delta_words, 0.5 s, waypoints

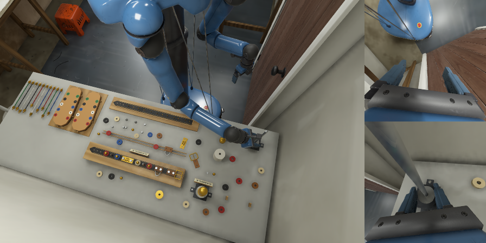R 360 1101 291, 72 69 3, 4 0 -100, 43. L 309 1078 689, 0 100 0, 80 0 59, 94. Base. Camera 1953, -4 94 35, 100 4 0

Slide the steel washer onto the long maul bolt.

R down 13 tipaway 0 open 15 L right 0 B500500500
